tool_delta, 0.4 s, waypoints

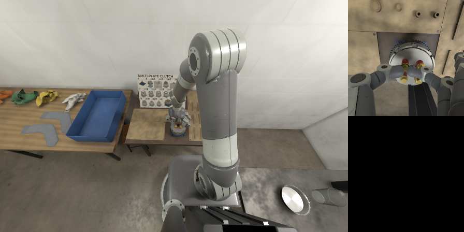R 19 762 447, 0 100 0, 100 0 -4, 4, tips 0 -16 158, 30 106 171, 0 12 160, -30 100 174. Camera 874, 0 84 55, 100 0 0

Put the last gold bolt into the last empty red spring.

R498500500500501595496t500503498i500500500m500495497r500500500
